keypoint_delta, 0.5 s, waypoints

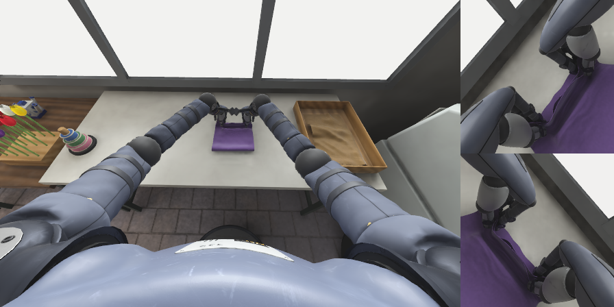R 83 618 573, 2 100 -8, -31 8 95, 0, tips 15 38 125, 19 51 126, 4 51 127, -12 46 121, -27 49 109. L -42 617 578, -2 100 -8, -38 -8 -92, 0, tips 15 -39 125, 21 -51 126, 3 -50 126, -12 -47 122, -28 -49 109. Base. Head 3 58. Camera 639, 0 85 53, 100 0 0

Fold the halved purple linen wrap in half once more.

R503502503500500500500500500t502520493i501486495m501493496r500500500l500501500 L499503504498499500498499501t502479492i499513495m501506497r500500500l500499500 B500500500 E499500
